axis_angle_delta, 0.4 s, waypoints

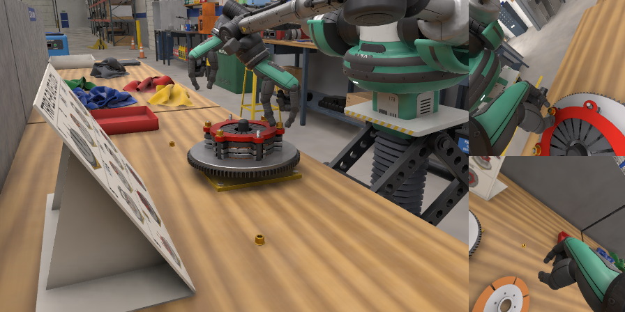R 450 -292 160, -1 0 -100, 99 -17 -1, 9, tips 15 29 125, 15 64 126, 6 43 74, -10 40 66, -22 39 60. L 374 38 120, -1 -1 -100, 78 -63 0, 9, tips 14 -29 124, 15 -64 125, 6 -43 74, -10 -40 66, -21 -39 60. Base. Camera 796 820 342, -35 -88 -32, -93 37 -1

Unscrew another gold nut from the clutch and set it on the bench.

right position: 0.0 0.0 0.0; rotation: -0.25 0.23 0.94 0.1; gripper: 1.0; thumb: 0.0 0.0 0.0; index: 0.0 0.0 0.0; middle: 0.0 0.0 -0.1; ring: 0.0 0.0 0.0; little: 0.0 0.0 0.0
left position: 0.1 0.2 0.1; rotation: 0.07 -0.09 -0.99 8.6; gripper: 0.9; thumb: 0.0 0.0 0.0; index: 0.0 0.0 0.0; middle: 0.0 0.0 0.0; ring: 0.0 0.0 0.0; little: 0.0 0.0 0.0
base: 0.0 0.0 0.0
